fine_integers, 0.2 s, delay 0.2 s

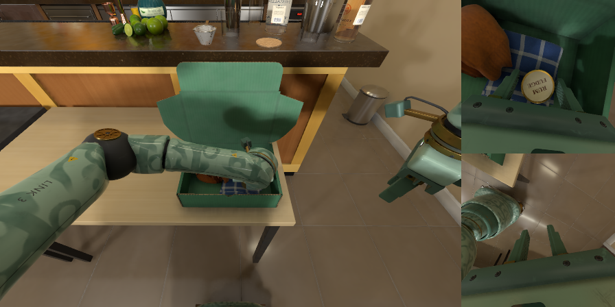R 351 -315 231, 0 0 -100, 65 -76 0, 34. L 512 -62 33, 48 -1 -88, -1 -100 0, 68. Base. Head 0 49. Camera 177 0 533, 66 0 -75, 0 -100 0
35137,-31517,23136,29430,10867,-35,3424,51247,-6238,3258,30379,-127,7742,6768,0,0,0,-3,8485

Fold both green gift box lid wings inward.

37257,-30942,24667,29649,11986,914,3424,51307,-6238,7602,30376,-131,7742,6768,-8,-1,-4,11,8485
